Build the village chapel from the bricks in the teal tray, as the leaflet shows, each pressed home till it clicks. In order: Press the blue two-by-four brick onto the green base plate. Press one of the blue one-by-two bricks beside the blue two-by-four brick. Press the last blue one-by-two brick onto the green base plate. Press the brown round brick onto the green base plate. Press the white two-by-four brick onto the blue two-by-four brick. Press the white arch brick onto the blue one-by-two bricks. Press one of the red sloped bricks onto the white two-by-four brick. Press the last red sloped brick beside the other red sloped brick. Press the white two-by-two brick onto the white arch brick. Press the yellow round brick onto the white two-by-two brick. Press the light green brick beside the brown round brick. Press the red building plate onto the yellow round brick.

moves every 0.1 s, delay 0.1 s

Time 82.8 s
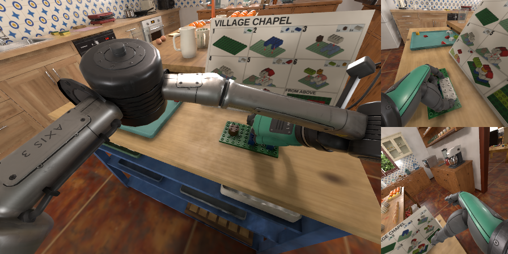C543 R598477282478553582597501526096t515488623i521606624m504606625r487607622l472604602e615505177 L546571318526579556591501458038t516489624i516417626m507455563r490457556l478458551e477521294 E516526

L501503502t501471494i502528495
L501505501t501472495i502527496
L500506500t501474495i502526496
L500506500t500475496i501525496
hold
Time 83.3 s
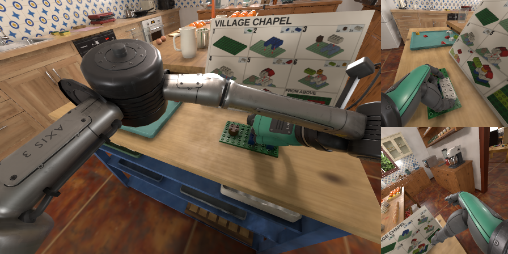C543 R598477282478553582597501526096t515488623i521606624m504606625r487607622l472604602e615505177 L547571318526578557591501458037t517489624i516416626m507455563r490457556l478458551e477522294 E516526

Lt499475496i501524496
hold
Lt499481498i500518498
L500504500t500494500i500506500
L500502501t500501500i500500501
L500501501t500501500i500499500
Lt500502500i500499500
L500498500t500502500i500498500
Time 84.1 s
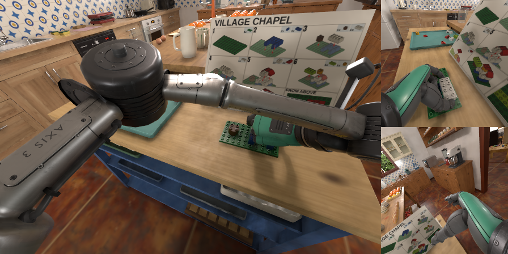C544 R598477282478553582597501526096t515488623i521606624m504606625r487607622l472604602e615505177 L546571318525579556591501458041t517491624i517414626m507455563r490457556l478458551e477522294 E516526

L500497500t499506500i499495500m500501502r500501501l500501501
L500491500t498504500i499497500m500501506r500503503l500500503
L500485500t498498500i499503500m500501511r500502510l501502508
L500486499t499494500i499504500
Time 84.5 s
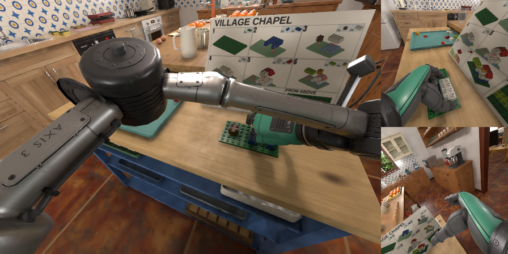C544 R598477282478553582597501526096t515488623i521606624m504606625r487607622l472604602e615505177 L546570318525579556591501458047t516495624i516410626m507456565r490459557l478459552e477521294 E516526

L500493499t500485500i500513500m500500503r500500503l501501503
L500497500t500499500i500502500m500500502r500500502l500500501
Ll500500501
hold
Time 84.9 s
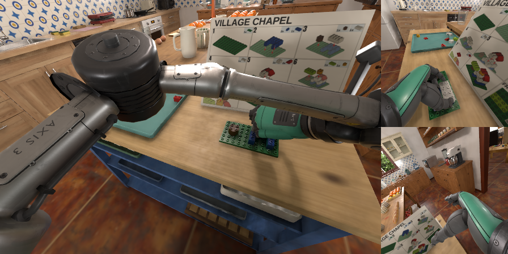C544 R598477282478553582597501526096t515488623i521606624m504606625r487607622l472604602e615505177 L547566318525579556591501458032t515485624i515420626m507456573r490460565l479461559e477519294 E516526

Lt500498500i500503500
Lt500491500i500510500
Lt500488500i500511500
Lt500489500i500512500
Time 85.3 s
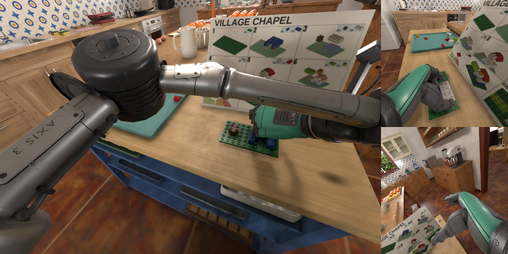C544 R598477282478553582597501526096t515488623i521606624m504606625r487607622l472604602e615505177 L547566318525579556591501458033t515487624i515420626m507456575r490460566l479461560e477519294 E516526

Lt500490500i500512500
Lt500491500i500506500
Lt500499500i500505499
Lt501489497i502514496m500500498r500500498l500500498
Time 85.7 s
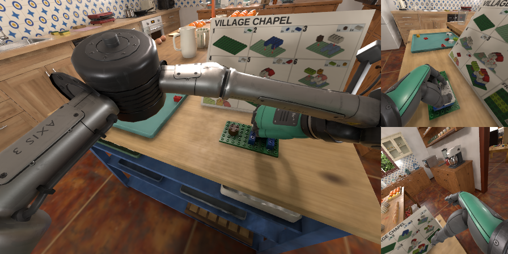C544 R598477282478553582597501526096t515488623i521606624m504606625r487607622l472604602e615505177 L547566318525579556591501458013t515473625i515434626m507456575r490460566l479461560e477519294 E516526

Lt500497500i500502500m499500500r499500500l500501500
Lt500490498i501507498m500500499r500500499l500500499
L500501500t499503501i499494501m500500501r500500501l500500501
L500506500t499503501i499495501
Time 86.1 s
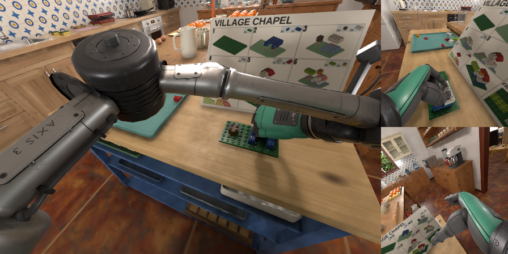C544 R598477282478553582597501526096t515488623i521606624m504606625r487607622l472604602e615505177 L547566318525579556591501458002t516467624i516442624m506456574r490460566l479461559e477519294 E516526

L500512499
L499515500
L500520500
L500523501
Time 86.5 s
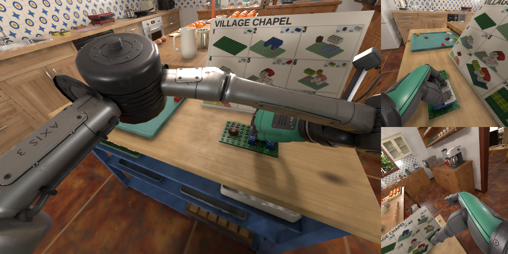C543 R598477282478553582597501526096t515488623i521606624m504606625r487607622l472604602e615505177 L547568318526578557591501458005t518468624i516438625m506456575r490460566l478461560e477520294 E516526

L501524501t495502500i498497501e501517502
L502524502t495500500
Lt495493499i498502500m500500498r500500499l501500499
R502502505 L501503503499500500500t496486496i499508497m500500497r500500497l501500497
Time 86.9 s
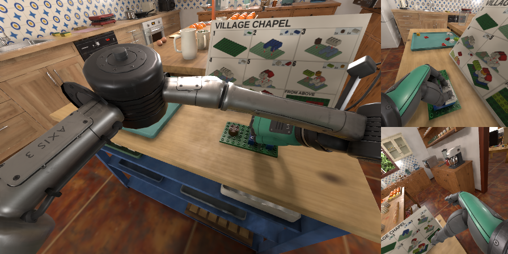C543 R598478283478553582597501525096t515488623i521606624m504606625r487607622l472604602e616505178 L547570319526576559591501458006t520469624i518440624m506456575r490460566l478461560e478523296 E516526

Lt497481494i500514495m500500497
L502503503m500500497r500500497l501500497
Lt499493498i501505499m500500497r500500497
Lt497503501i499495502m500500497r500500497l500500498
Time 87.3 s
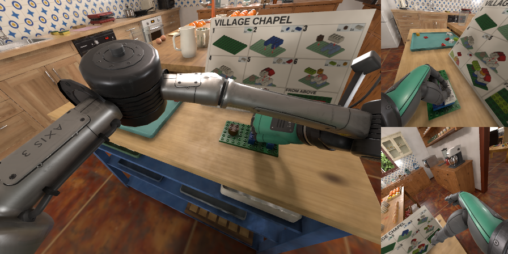C544 R598478283478553582597501526096t515488623i521606624m504606625r487607622l472604602e615505177 L546569318526577559591501458000t518458621i517447622m507456571r490460563l479461557e477522294 E516526

hold
L500502500499500501500t498505501i499496501r500499500l500499500
L500501500497500502500t498507502i499494502m500500502r500500502l500500502
L500496500t497514503i498488503r500499503
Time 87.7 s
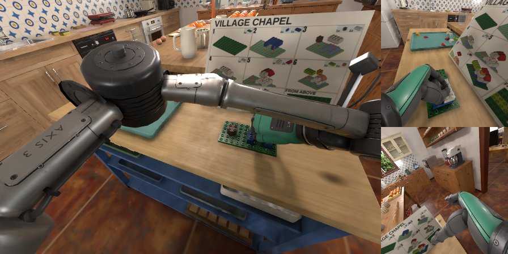C543 R598477283478553582597501526096t515488623i521606624m504606625r487607622l472604602e615505177 L546569319526577558591501459000t518459622i517445623m507456568r491460561l479461555e477522294 E516526

L500491500498500500500t497515502i498487502m500500502r500500504e498491499
R500500500 L500491500t498513501i499488501m500500502l500500502
L500495500t499505500i499495500m500500502
Lt500501500i500499500m500500502r499500501l500500502
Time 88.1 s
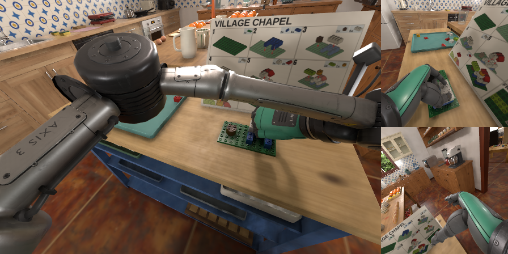C543 R598478283478553582597501526096t515488623i521606624m504606625r487607622l472604602e615505177 L547566319525579556591500458014t515474624i515432625m507456571r491460565l479461557e477520294 E516526

Lt500499500i500501500m499500502
Ll500500501
L500496499i500501500
L500491499m500500501
L500484500e499486497
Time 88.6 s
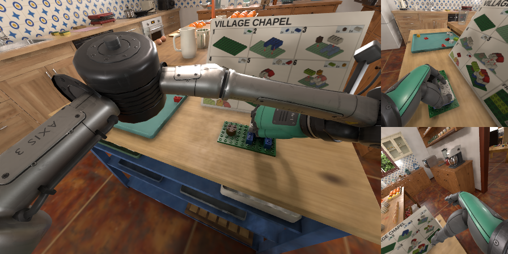C543 R598478283478553582597501526096t515488623i521606624m504606625r487607622l472604602e615505177 L547566319525579556591500458016t515475624i515431625m506456573r490460566l478461559e477519294 E516526

L500478501e498481496
L500478500e498483496
L500484500e498488497
L500490500
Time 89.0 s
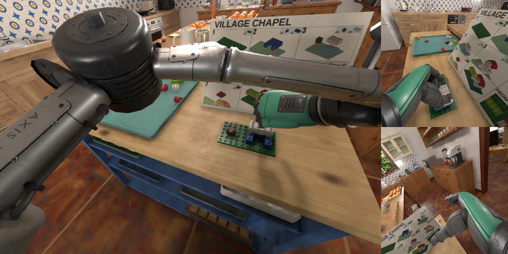C543 R598478283478553582597501526096t515488623i521606624m504606625r487607622l472604602e615505177 L547558319525579556591500458015t515475624i515431625m506457574r490460566l478461559e476513293 E516526

hold
hold
hold
B499503495
B498510484
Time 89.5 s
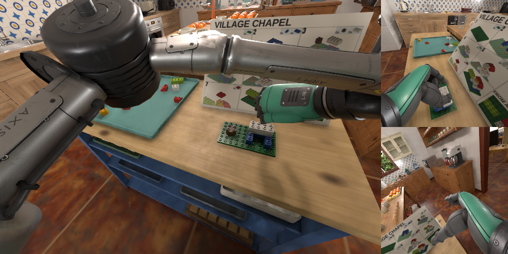C543 R598478283478553582597501526096t515488623i521606624m504606625r487607622l472604602e615505177 L547555319525579556591500458015t515475624i515431625m506457574r490460566l478461559e476511292 E516526

B497518470
B495526456
B494533445
B494538436
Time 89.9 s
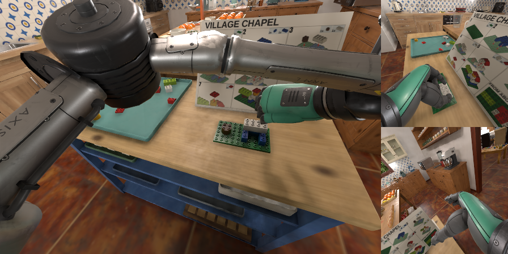C543 R598478283478553582597501526096t515488623i521606624m504606625r487607622l472604602e615505177 L547555319525579556591500458015t515475624i515431625m506457574r490460566l478461559e476511292 E516526

B494541430
B493543427
B493543427
B494541431
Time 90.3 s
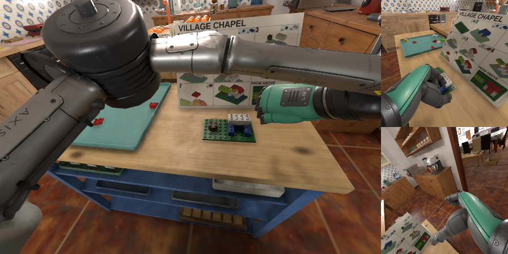C543 R598478283478553582597501526096t515488623i521606624m504606625r487607622l472604602e615505177 L547555319525579556591500458015t515475624i515431625m506457574r490460566l478461559e476511292 E516526

B494537439
B495530449
B496523461
B497515475
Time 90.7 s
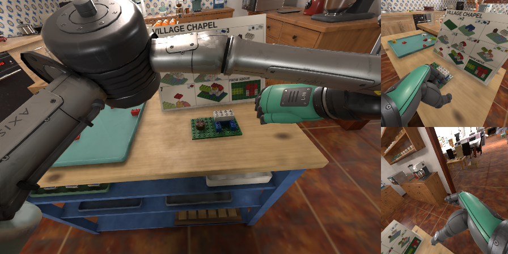C543 R598478283478553582597501526096t515488623i521606624m504606625r487607622l472604602e616505177 L547555319525579556591500459015t515475624i515431625m506457574r490460566l478461559e477511292 E516526

B498506489
hold
hold
L500500500
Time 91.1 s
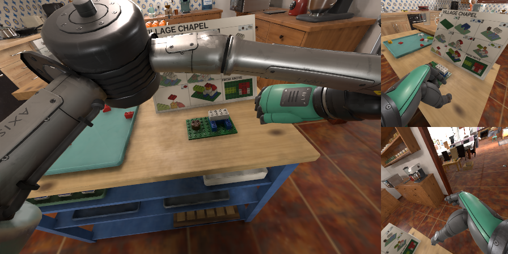C543 R598478283478553582597501526096t515488623i521606624m504606625r487607622l472604602e615505177 L547555319525579556591500458015t515475624i515431625m506457574r490460566l478461559e476511292 E516526

hold
hold
hold
hold
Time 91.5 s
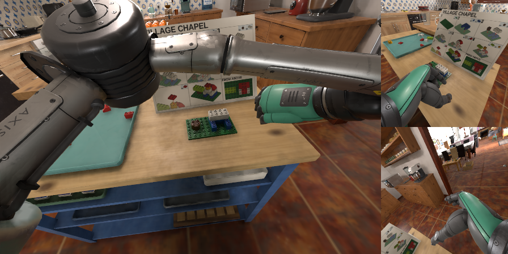C543 R598478283478553582597501526096t515488623i521606624m504606625r487607622l472604602e615505177 L547555319525579556591500458015t515475624i515431625m506457574r490460566l478461559e476511292 E516526

E509500
E532499
E560497
E578496
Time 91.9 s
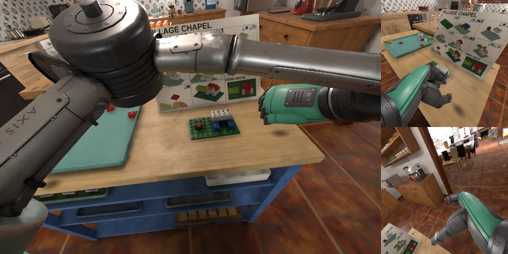C543 R600478279481553582598501522096t515488623i521606624m504606625r487607622l472604602e613505173 L550555317527579555589500455015t515475624i515431625m506457574r490460566l478461559e479511293 E518526

E576497
E553498
hold
hold
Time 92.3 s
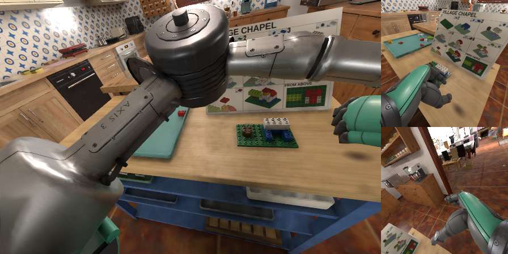C539 R612480247506553584600501492096t515488623i521606624m504606625r487607622l472604602e593507141 L575557298542579545572500431015t515475624i515431625m506457574r490460566l478461559e500513296 E536525

hold
hold
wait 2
L496498503500499500500t500503500i500497500
L490496508500498500500t500509500i500492500
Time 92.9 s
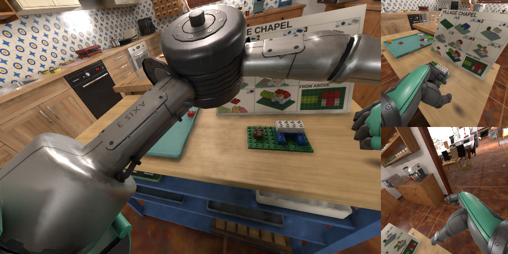C539 R613480243509553584599501489096t515488623i521606624m504606625r487607622l472604602e590507138 L578557295544579543570500428015t515475624i515431625m506457574r490460566l478461559e503513296 E538525

L481494516500496500500t500514500i500487500e483487511
Re500500500 L473494523500495500500t500516500i500484500e477477511
L466494529501493500500t500516500i500484500e471471510
L462496533500492500500i500490500e467467507
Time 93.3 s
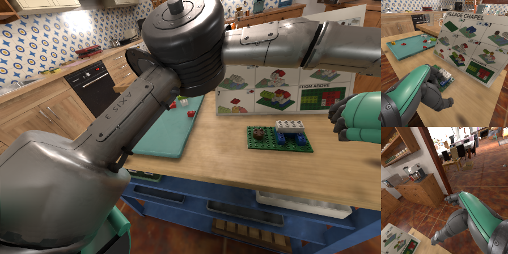C539 R613480243509553584599501489096t515488623i521606624m504606625r487607622l472604602e590507138 L570555302542579545573500432036t515488624i515417625m506457574r490460566l478461559e496508300 E538525

L460497535500492500500e466469505
L459497535500491500500e465478508
L459499535500491500500e466483507
L459499535500491500500e466489508
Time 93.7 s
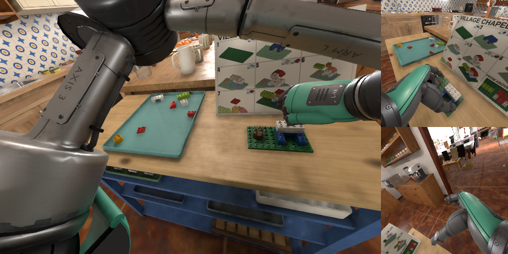C539 R613480243509553584599501489096t515488623i521606624m504606625r487607622l472604602e590507138 L553554317537578551581500441052t515499624i515408625m506457574r490460566l478461559e481496304 E538525

L459500535500491501500e465496511
L459500535500492501500e465500511
L460500535501492500500
L460501535501491500500
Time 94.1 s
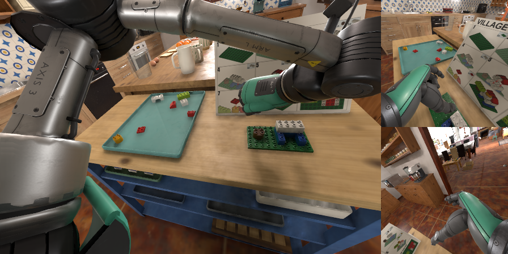C539 R613480243509553584599501489096t515488623i521606624m504606625r487607622l472604602e590507138 L535554332530578555587500452052t515499624i515408625m506457574r490460566l478461559e466493308 E538525

L460501535501491500500
L459501535501491500500
L459502535500491500500
L459502535500492500500
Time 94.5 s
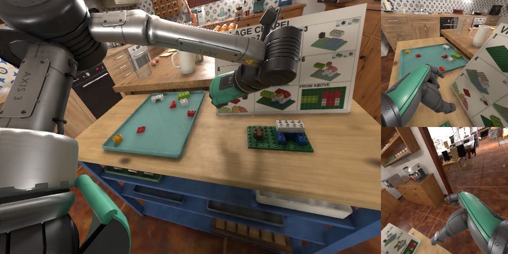C539 R613480243509553584599501489096t515488623i521606624m504606625r487607622l472604602e590507138 L517554348524577559593500463052t515499624i515408625m506457574r490460566l478461559e450495311 E538525

L459502535501492500500
L460502535501491501500e472518505
L460502535501491501500e473521505
L459503536501492500500e475518502
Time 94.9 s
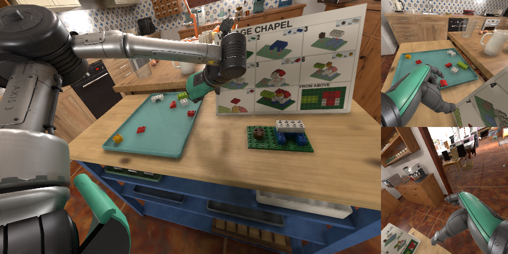C539 R613480243509553584599501489096t515488623i521606624m504606625r487607622l472604602e590507138 L499556363516577561597500475052t515499624i515408625m506456574r490460566l478461559e437501313 E538525

L459503535501492500500e477519501
L460504535501491500500e480519501
L460504535501491500500e484518501
L460504535502492500500e486516500
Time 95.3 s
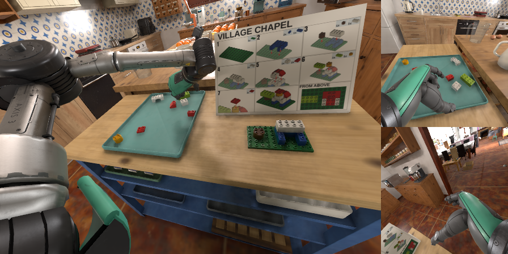C539 R613480243509553584599501489096t515488623i521606624m504606625r487607622l472604602e590507138 L481557379508577563599500487052t515499624i515408625m506456574r490460566l478461559e427510314 E538525

L459505535501492500500
L460505535501492500500
L461506535501492500500
L461507534501492501500e500511503
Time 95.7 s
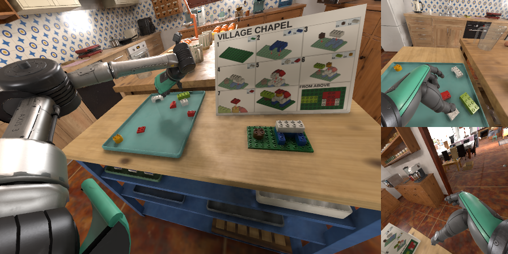C539 R613480243509553584599501489096t515488623i521606624m504606625r487607622l472604602e590507138 L463560394501577564600500499052t515499624i515408625m506457574r490460566l478461559e422515314 E538525

L462509533501492501500e504513506
L465511532501492500500e508509505
L472511527502494500500e510509505
L479510520502495500500e508508504
